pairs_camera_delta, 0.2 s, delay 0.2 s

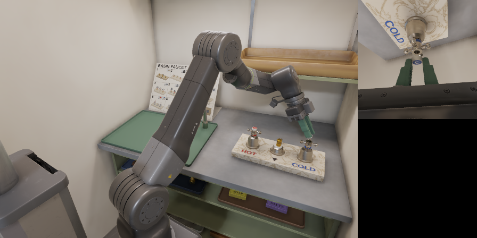R 484 51 832, 42 90 6, 70 -37 61, 19. Camera 609, -6 -88 -47

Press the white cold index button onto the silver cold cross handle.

position x=+5 y=+5 z=-1 rotation rx=-0.1 ry=+1.2 rz=+0.6 grip=-8
